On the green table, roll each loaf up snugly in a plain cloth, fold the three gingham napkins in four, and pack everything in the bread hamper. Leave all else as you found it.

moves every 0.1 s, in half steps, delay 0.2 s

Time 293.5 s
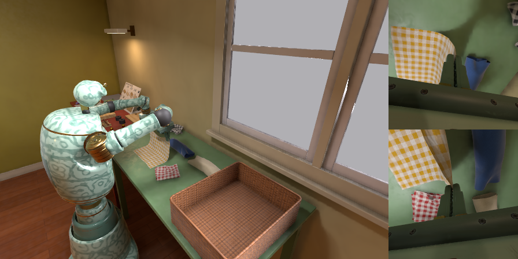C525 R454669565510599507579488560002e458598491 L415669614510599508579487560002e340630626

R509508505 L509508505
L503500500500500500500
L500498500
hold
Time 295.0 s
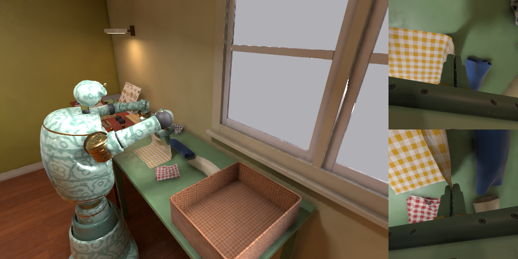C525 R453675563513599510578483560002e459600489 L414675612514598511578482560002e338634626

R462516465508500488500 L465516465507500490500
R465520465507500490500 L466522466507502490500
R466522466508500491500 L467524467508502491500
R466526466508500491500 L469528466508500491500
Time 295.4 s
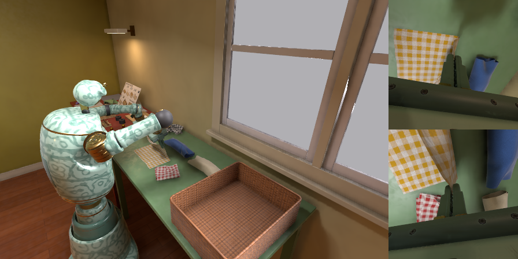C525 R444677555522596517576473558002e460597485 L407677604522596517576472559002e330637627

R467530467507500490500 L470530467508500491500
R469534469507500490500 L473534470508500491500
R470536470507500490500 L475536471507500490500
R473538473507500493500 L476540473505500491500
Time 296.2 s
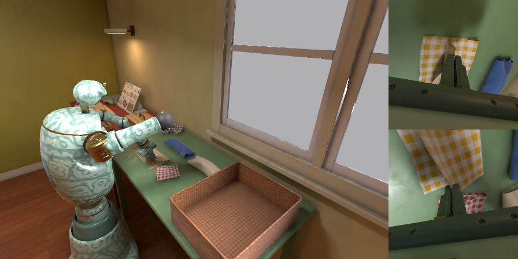C525 R431692542534590527572457554002e460602490 L395692591535590527571456555002e322647625

R488524489503500497500 L488526489503500497500
R494512495 L494512495
R497504497501500499500 L499504499501500499500
R500500500
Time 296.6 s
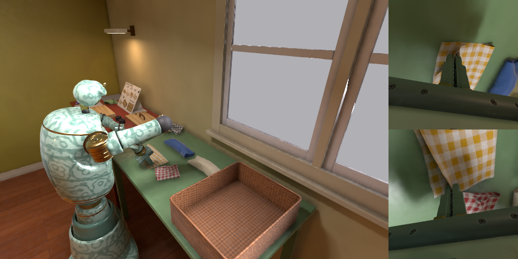C525 R428700538538588529570453553002e458608494 L391700587538588529570452553002e319653622

hold
hold
hold
R497498497500500500511 L501496501497500503511
R493494493499500499525 L503494503493500507525
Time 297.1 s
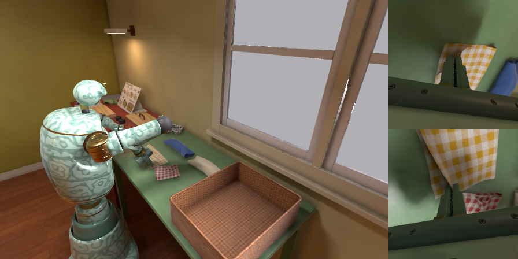C525 R428700538538588529570452553002e458609495 L391701587538587530570451553002e318654622

R487486488497500500500 L494486497488502513500
R479478484496500504504 L483476489485504519504
R471474479495502509500 L471470481485504522500
R468474476495506512500 L466470477485504522500
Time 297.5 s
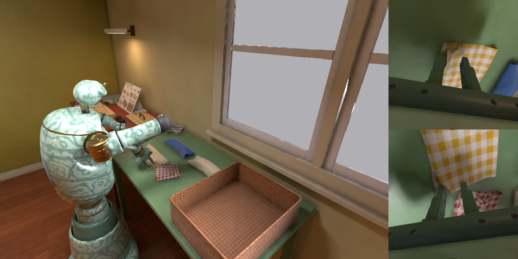C525 R426699537538588528570452553027e458608496 L391699587534591525573458555027e319651623

R478474488496516513500 L480468490489504517500
R490474502496524516500 L496464504495504509500
R500476511498528517500 L508462515497502506500
R502476515499530518500 L514462518497502506500
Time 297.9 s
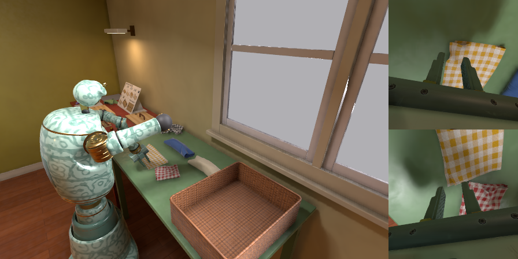C525 R421693533532592523576460551031e458605493 L385693584520597515579475555031e322645626

R501476520499530518500 L518462519497504506500
R499480521498530517503 L519464523497504503503
R502484521498530517500 L521466525497502503500
R502488521498530517500e505510494 L522470526499502504500
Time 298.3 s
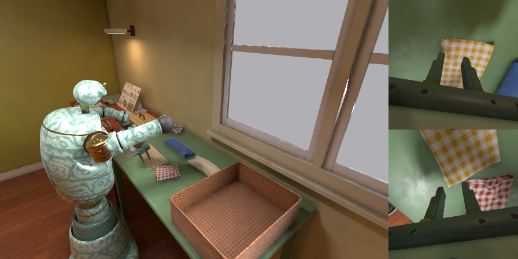C525 R421688536524596516590472533031e461606489 L388685588517598513582479554031e323639627

R502494521499530513500e501508501 L524474524499502504500
R502496521499532510500 L524478524
R501498520500532508500 L525478526
R501500517500532506500 L527480524
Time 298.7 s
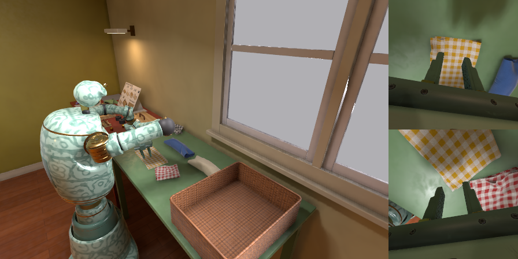C525 R421686541515598510598484511034e462608488 L393678593514598511583483553034e326635628

R504500520500534506503 L529482527500500500500
R502500521500534506500 L530482530
R504502520499534504500 L532482530
R505500521499534504500 L534484531500500500503
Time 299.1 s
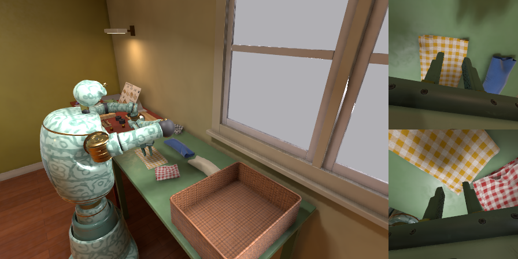C525 R422685545511599506599490486037e462611489 L399674599514599510583483553034e329632628

R504502522500532506500 L537484534
R504502522500532506500 L538484535
R504502522500534506503 L541486535e528506493
R504504522500534506500 L543488536
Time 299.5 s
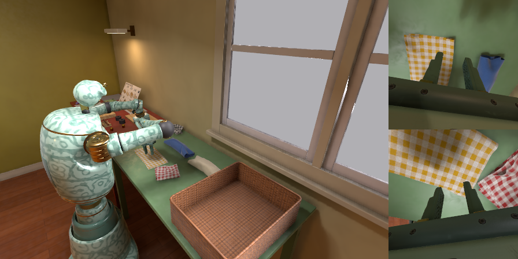C525 R423686550508600503592494462037e461614492 L407671606513599510584484553037e333631628

R505504524499534504500 L544492538
R507504525499534504500 L547492540
R507506525500534506500 L549492542
R505508524502532504500 L547494540
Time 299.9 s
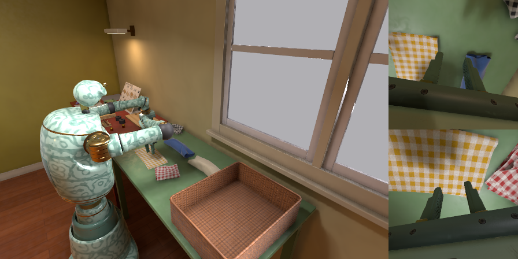C525 R424687555504600500580497439040e459618495 L416668614513599510584484552037e340632626

R504506517500524503500 L538496532
R502504513500516503500 L526498522
R500500506501508501500 L513498509
L504498501
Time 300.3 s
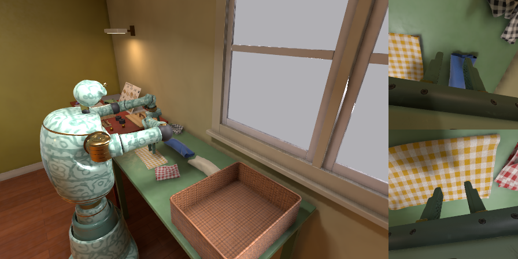C525 R425688560501600499564499423040e458621497 L426667623513599510584484552037e349631623

hold
R500500500500500500500
R500500500
hold
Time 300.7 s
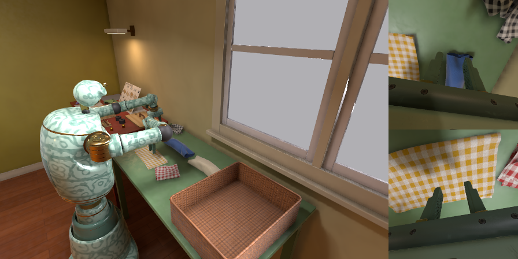C525 R425688561500600500561500421040e458622497 L428667624514599510583483552037e350631623

B500507500
B500518500
B499530500
B499539501
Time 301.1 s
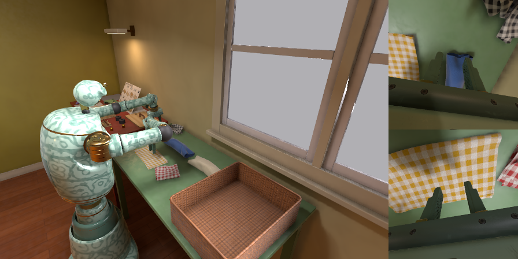C525 R425689561500600500561500421040e457622498 L428667625514599510583483552037e350631623

B499547501
B499550500
B498550500
B498546501
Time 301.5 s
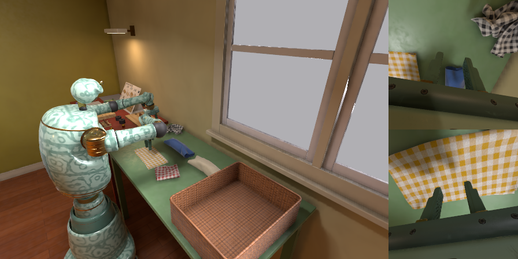C525 R415688574500600500561500421040e447622511 L417667638514599510583483553037e339631636

B499540501
B500530500
B500518500
hold
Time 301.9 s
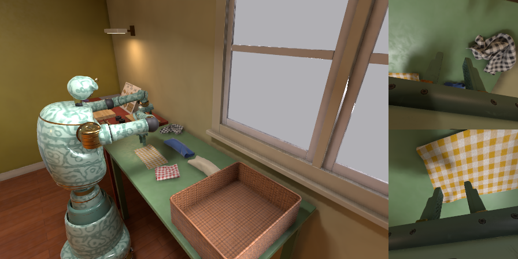C525 R402688590500600500561500421040e434622527 L404667654514599510583483553037e327631652

hold
hold
hold
hold
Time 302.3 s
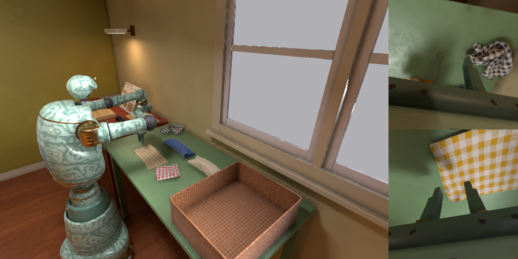C525 R399688594500600500561500421040e432622530 L402667657514599510583483553037e324631655

hold
hold
R497510500
R496520502
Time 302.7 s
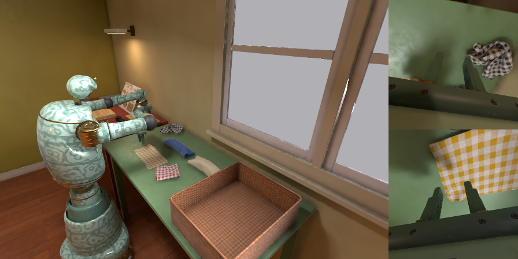C525 R399689594500600500561500421040e432622530 L402667657514599510583483553037e324631655

R494530503499498499500
R493536505
R493540505
R493538505499500499500
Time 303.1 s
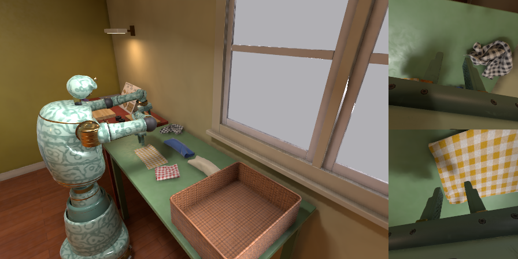C525 R399693594500600499561499421040e431624531 L402667657514599510583483553037e324631655

R494528503
R496520502
hold
hold
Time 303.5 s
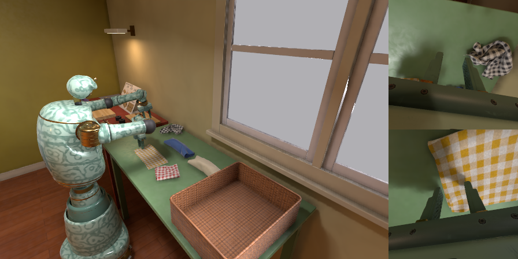C525 R397701595501600498562498421040e429629534 L402667657514599510583483553037e324631655

hold
hold
R499500499
R499508499
R499516499
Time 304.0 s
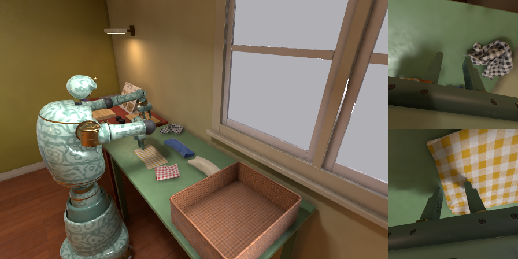C525 R397702596501600498562498421040e429630534 L402667657514599510583483553037e324631655

R500514500
R500510500
hold
R500508500
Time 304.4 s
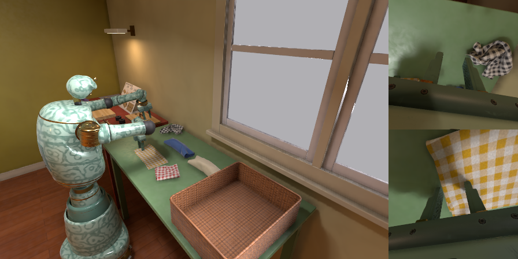C525 R397703596501600498562498421040e428631534 L402667657514599510583483553037e324631655

hold
R500506500
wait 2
R500506497500500500495
R501506496
R504506496500500500492
R504506493
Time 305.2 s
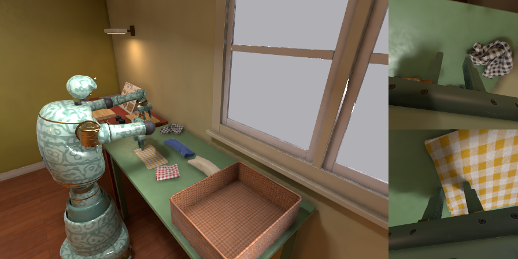C525 R397703595501600498562498421035e428631534 L402667657514599510583483553037e324631655

R504506493500500500495
R507506493
R505506494500500500494
R505506491
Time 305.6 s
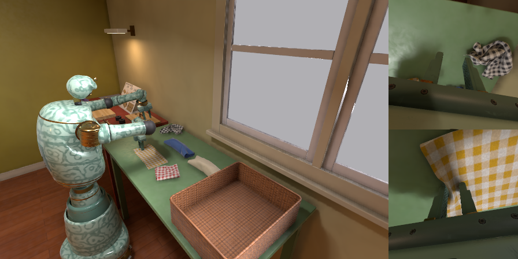C525 R398703595501600498562498421022e429630533 L402667657514599510583483553037e324631655

R504506493500500500494
R505506494
R505506494499500499497
R505506491
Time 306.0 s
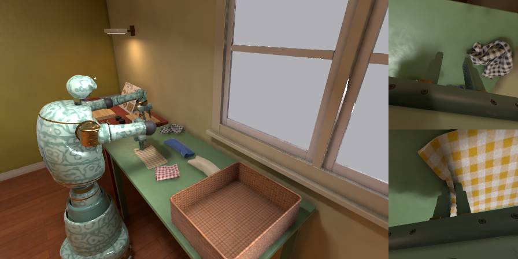C525 R399703593502600498562498421010e430630532 L402667657514599510583483553037e324631655

R505506491
R505506491
R504508493
hold
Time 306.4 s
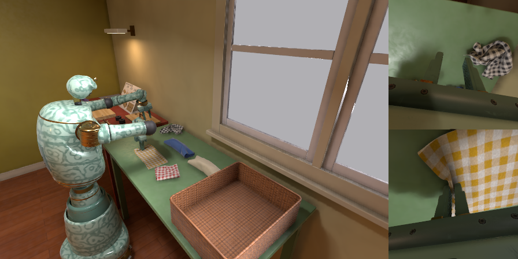C525 R400703592502600498562497421007e430630532 L402667657514599510583483553037e324631655

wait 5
R503490497503500503500
R505478491506500505500
R509464487509500508495
R512456481510502509500
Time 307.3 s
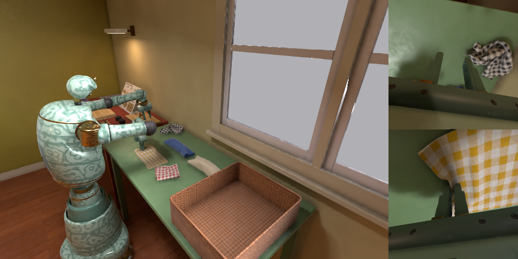C525 R400703592501600499562498421006e431630530 L402667657514599510583483553037e324632655

R516454477512502511500
R519456477512502511500
R519458474512502511500
R520460472512500508500
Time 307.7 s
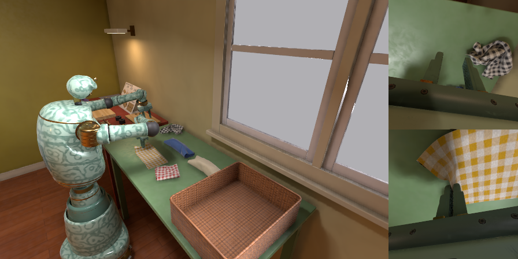C525 R403694588495600507561509421003e437627521 L402667657514599510583483553037e324631655

R520462469512500508500
R521466471510500509500
R519474474507500507500
R512484481506500505500
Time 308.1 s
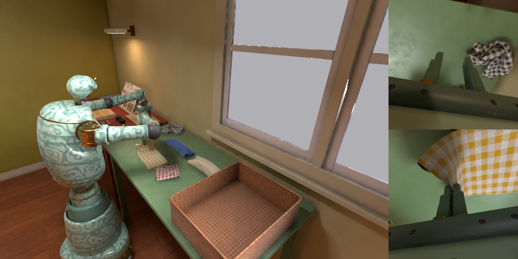C525 R407685582488598516559520422003e442625507 L402667657514599510583483553037e324631655

R505492491
hold
hold
hold
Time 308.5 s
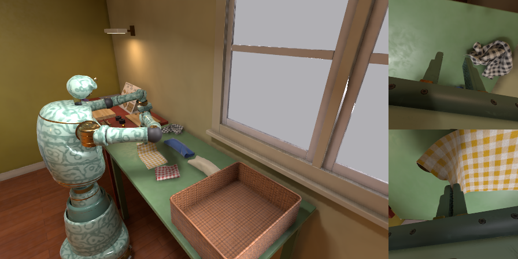C525 R410681578484597520558526423003e443625499 L402667657514599510583483553037e324631655

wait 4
R500498497
R508496488504502501500
R520494478509504505500
R530494465513506509500
